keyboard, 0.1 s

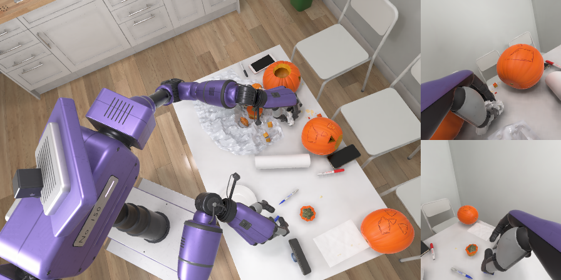R 60 1295 201, 48 82 30, 61 -7 -79, 12, tips 29 55 196, 30 110 198, 11 76 130, -17 70 116, -37 68 104. L 178 1444 729, 24 96 -9, -92 20 -33, 5, tips 27 -65 215, 37 -95 218, 7 -99 218, -22 -96 213, -49 -99 191. Camera 1489, -16 91 40, 99 17 0

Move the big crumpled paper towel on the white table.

L> x2 middle 0 2 0 ring 0 2 0 little 0 2 0
